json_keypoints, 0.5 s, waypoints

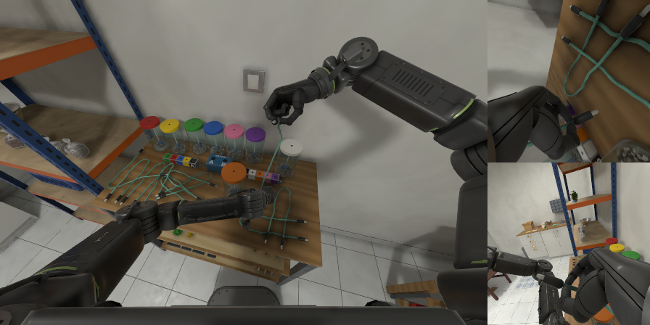R 432 -71 459, -70 41 -59, 50 87 1, 0, tips 15 30 91, 16 44 92, 5 38 52, -9 36 47, -19 35 42. L 465 -65 94, 66 28 -70, -13 96 26, 0, tips 15 -31 91, 16 -45 92, 5 -38 52, -9 -35 47, -18 -35 43. Base. Head 0 49. Camera 133 -2 672, 66 0 -75, 0 -100 0
{"right": {"points": [515.6, -119.7, 529.3, 426.6, -79.8, 458.7, 436.5, -62.4, 458.9], "thumb": [15.0, 30.1, 90.7], "index": [15.7, 44.0, 92.1], "middle": [5.3, 38.4, 52.1], "ring": [-8.8, 36.5, 46.8], "little": [-18.9, 35.0, 42.5]}, "left": {"points": [385.6, -98.5, 177.9, 463.9, -55.8, 97.0, 466.5, -74.9, 91.9], "thumb": [14.9, -30.5, 91.0], "index": [16.0, -44.7, 92.3], "middle": [5.0, -38.0, 52.5], "ring": [-8.6, -35.1, 47.4], "little": [-18.1, -34.5, 42.8]}, "base": [0.0, 0.0, 0.000], "head": [-0.001, 0.849]}

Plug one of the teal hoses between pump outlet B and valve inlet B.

{"right": {"points": [513.8, -124.8, 512.6, 449.6, -91.1, 416.5, 457.9, -72.7, 419.6], "thumb": [17.0, 46.0, 81.5], "index": [19.7, 28.6, 81.1], "middle": [5.3, 38.4, 52.3], "ring": [-8.9, 36.6, 46.8], "little": [-18.6, 34.9, 42.6]}, "left": {"points": [396.6, -34.2, 284.3, 472.8, -9.8, 194.3, 472.7, -30.1, 191.0], "thumb": [17.9, -53.6, 73.9], "index": [21.0, -22.6, 73.2], "middle": [5.0, -37.3, 53.0], "ring": [-8.9, -35.2, 47.3], "little": [-18.0, -35.4, 42.9]}, "base": [0.0, 0.1, 0.000], "head": [0.001, 0.848]}
